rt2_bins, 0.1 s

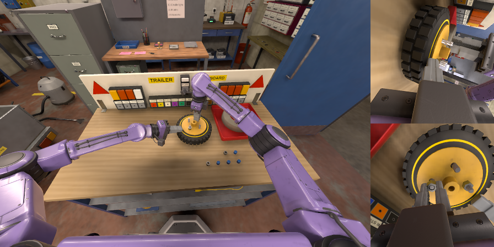R 607 -73 86, 0 0 -100, -92 40 0, 16. L 542 24 67, 38 -85 -36, 15 -33 93, 0. Base. Head -1 48. Camera 127 -1 569, 67 -1 -74, -1 -100 0

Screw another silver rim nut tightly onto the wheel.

0 128 128 126 128 128 128 254 128 128 128 128 128 128 255 128 128 128 128 128
